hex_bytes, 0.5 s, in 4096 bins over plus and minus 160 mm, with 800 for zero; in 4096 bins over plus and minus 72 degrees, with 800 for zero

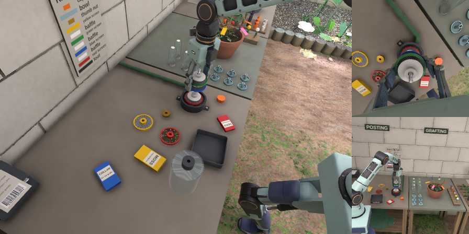R 125 539 618, 1 100 0, 77 0 64, 77. Base. Camera 666, 6 78 63, 100 -8 0

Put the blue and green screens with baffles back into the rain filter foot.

7FA7FC89B800800800811800800800
